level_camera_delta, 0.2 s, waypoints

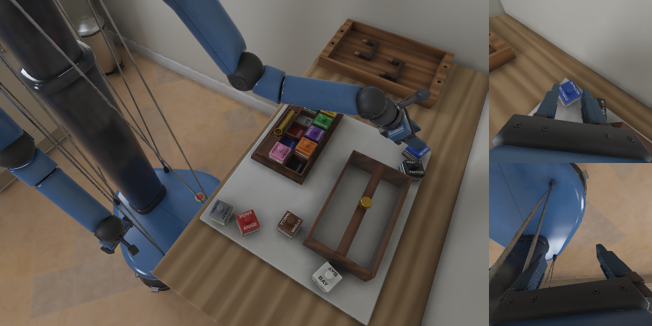R -459 1029 319, -25 95 17, -46 4 -89, 94. L 477 664 489, 80 60 -2, -3 1 -100, 42. Base. Camera 1568, -1 85 52, 100 1 0

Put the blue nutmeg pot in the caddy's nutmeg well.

R500500500 L520516499500500500500 B500500500
